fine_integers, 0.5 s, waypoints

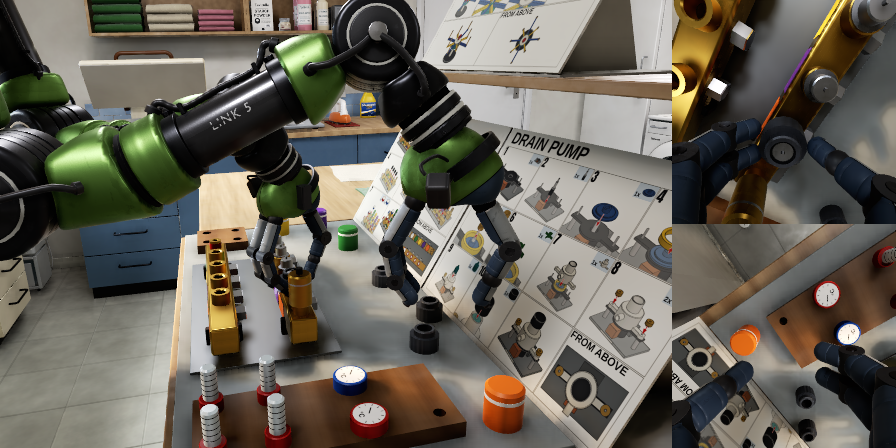R 618 -321 164, 0 0 -100, -88 47 0, 50, tips 0 -34 145, 12 33 147, -12 33 146. L 509 -69 91, 0 -1 -100, 91 42 -1, 37, tips 0 28 145, 12 -27 147, -12 -25 146. Base. Camera 403 -755 377, 23 93 -30, 97 -25 -2
61802,-32077,16356,16155,-26923,-36,4994,0,-3408,14537,1151,3276,14679,-1151,3316,14638,50926,-6879,9098,16865,26492,-137,3683,0,2791,14477,1151,-2682,14655,-1151,-2523,14630,0,0,0

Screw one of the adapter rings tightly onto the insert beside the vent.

61799,-32070,16363,16157,-26924,-37,5018,0,-3416,14533,1152,3311,14684,-1151,3327,14631,50981,-6996,9253,16665,26599,-21,2649,0,2091,14471,1152,-2038,14570,-1151,-1998,14561,13,4,0
